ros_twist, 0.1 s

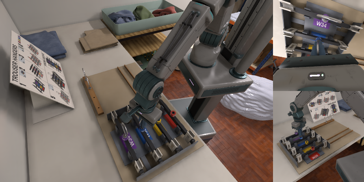R 500 354 124, 0 0 -100, 61 -80 0, 4. Base. Camera 602 630 647, -16 -64 -75, -98 20 4

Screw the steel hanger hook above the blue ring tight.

twist: {linear: {x: 0.000, y: 0.000, z: 0.000}, angular: {x: -0.02, y: 0.00, z: -2.25}}
gripper: {position: 0.000}
cmd_vel: {linear: {x: 0.000, y: 0.000}, angular: {z: 0.00}}
